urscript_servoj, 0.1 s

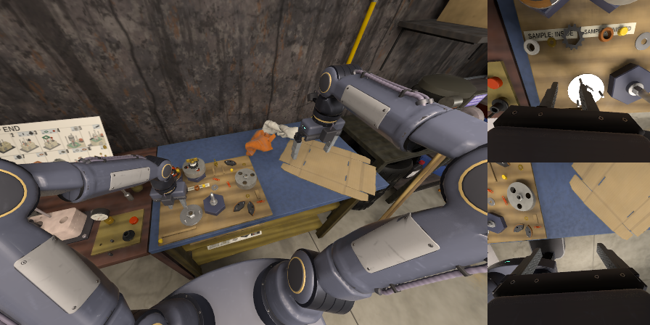R joints 21 0 16 92 -20 87 -4, 372 -340 280, 0 0 -100, 0 -100 0, 110. L joints -13 30 0 108 -27 49 23, 429 143 61, 0 0 -100, -15 -99 0, 42. Torso joints 503. Base. Camera 48 -22 666, 65 -18 -74, -27 -96 0
servoj([0.3685, 0.0005, 0.2821, 1.5982, -0.3488, 1.5154, -0.0707]) # right
rq_move(0) # right
servoj([-0.2237, 0.5321, -0.0025, 1.8934, -0.4636, 0.8506, 0.4018]) # left
rq_move(159) # left
set_torso([0.503])
set_base([0.000, 0.000, 0.0000])

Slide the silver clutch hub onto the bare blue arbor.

servoj([-0.2426, 0.5297, -0.0031, 1.9061, -0.4627, 0.8476, 0.4306]) # left
